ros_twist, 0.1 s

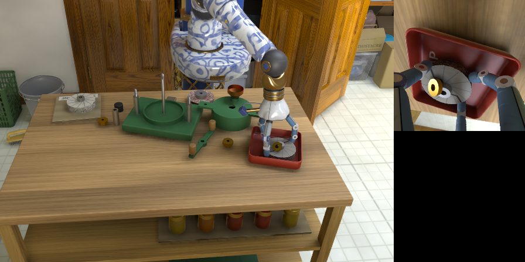R 671 151 25, 16 8 -98, -85 52 -9, 78, tips 0 -60 146, 19 15 142, -46 32 146. Base. Camera 1601 -176 761, -80 8 -59, 8 100 2

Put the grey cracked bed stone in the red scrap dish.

twist: {linear: {x: -0.002, y: 0.003, z: 0.007}, angular: {x: 0.00, y: 0.00, z: 0.00}}
gripper: {position: 0.080}
thumb: {thumb_x: 0.000, thumb_y: -0.010, thumb_z: -0.001}
index: {index_x: 0.000, index_y: 0.000, index_z: 0.000}
middle: {middle_x: 0.000, middle_y: 0.000, middle_z: 0.000}
cmd_vel: {linear: {x: 0.000, y: 0.000}, angular: {z: 0.00}}
